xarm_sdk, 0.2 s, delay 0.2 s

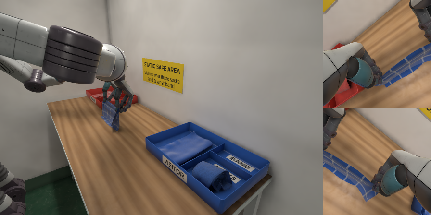R 619 -108 118, -39 -3 -92, 92 8 -39, 0, tips 20 47 154, 31 61 154, 5 59 154. L 619 89 117, -39 3 -92, -92 6 39, 0, tips 21 -46 154, 30 -62 155, 5 -58 153. Base. Camera 274 -976 477, 55 75 -36, 81 -59 1
right.set_servo_cartesian([619.3, -108.3, 118.1, -156.9, -0.4, 94.7])
right.set_gripper_position(0)
right.move_thumb(20.4, 46.6, 153.5)
right.move_index(30.8, 60.6, 154.3)
right.move_middle(5.4, 59.5, 154.2)
left.set_servo_cartesian([619.2, 89.3, 116.8, 156.9, 0.1, -94.0])
left.set_gripper_position(0)
left.move_thumb(20.9, -46.4, 154.1)
left.move_index(29.8, -62.3, 154.8)
left.move_middle(5.4, -58.1, 153.2)
base.move(0.0, 0.0, 0.0)

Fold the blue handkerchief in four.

right.set_servo_cartesian([655.1, -108.0, 103.6, -155.2, -0.3, 94.6])
right.set_gripper_position(1)
right.move_thumb(24.9, 80.2, 139.2)
right.move_index(28.0, 39.3, 144.7)
right.move_middle(6.7, 50.3, 149.1)
left.set_servo_cartesian([654.8, 90.2, 102.5, 155.4, 0.2, -94.0])
left.move_thumb(24.9, -81.2, 138.4)
left.move_index(28.2, -39.9, 144.4)
left.move_middle(6.9, -50.8, 149.0)
